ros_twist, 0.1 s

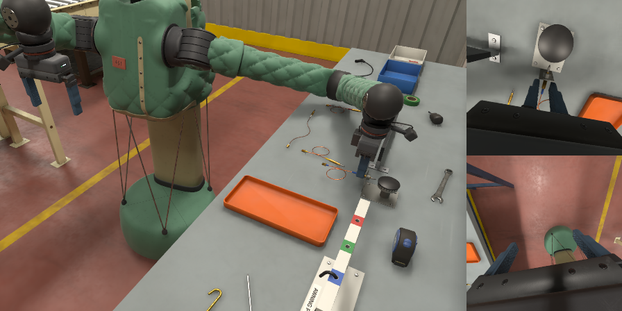R 629 127 246, 0 0 -100, 0 -100 0, 110. L 375 860 60, -1 0 -100, 98 -17 0, 20. Camera 1188 760 638, -77 -26 -59, -33 94 2

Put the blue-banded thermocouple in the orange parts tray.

right_twist: {linear: {x: 0.000, y: 0.000, z: 0.000}, angular: {x: 0.00, y: 0.00, z: 0.00}}
right_gripper: {position: 0.110}
left_twist: {linear: {x: 0.002, y: 0.001, z: -0.035}, angular: {x: 0.00, y: 0.00, z: 0.00}}
left_gripper: {position: 0.020}
